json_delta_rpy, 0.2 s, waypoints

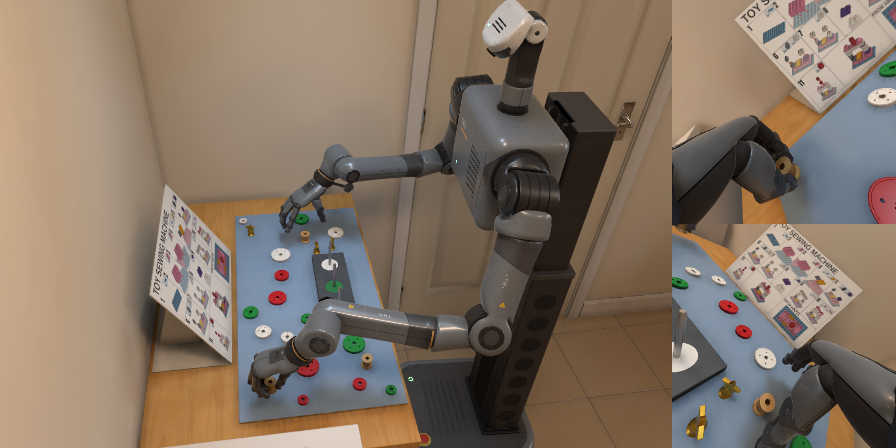R 509 -244 81, 5 1 -100, 94 33 5, 96, tips 17 -13 122, 29 106 123, 6 107 125, -18 107 121. L 607 317 66, 6 0 -100, -100 6 -6, 14, tips 16 -30 124, 25 -60 125, 6 -59 124, -13 -53 121. Base. Camera 541 1135 1181, -7 -78 -63, -100 8 2

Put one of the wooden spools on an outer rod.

{"right": {"position": {"x": -0.4, "y": -0.4, "z": 0.2}, "thumb": {"thumb_x": -0.1, "thumb_y": 0.1, "thumb_z": 0.0}, "index": {"index_x": 0.0, "index_y": -0.1, "index_z": 0.0}, "middle": {"middle_x": 0.0, "middle_y": -0.1, "middle_z": 0.0}, "ring": {"ring_x": 0.0, "ring_y": -0.1, "ring_z": 0.0}}, "left": {"position": {"x": -27.9, "y": -40.0, "z": 19.9}, "rotation": {"roll": -0.1, "pitch": 0.1, "yaw": 0.0}, "grip": 0.00, "thumb": {"thumb_x": 1.7, "thumb_y": -9.0, "thumb_z": -2.1}, "index": {"index_x": -0.9, "index_y": 6.0, "index_z": -1.7}, "middle": {"middle_x": 0.0, "middle_y": 1.9, "middle_z": -0.7}, "ring": {"ring_x": 0.4, "ring_y": 0.1, "ring_z": 0.0}}}
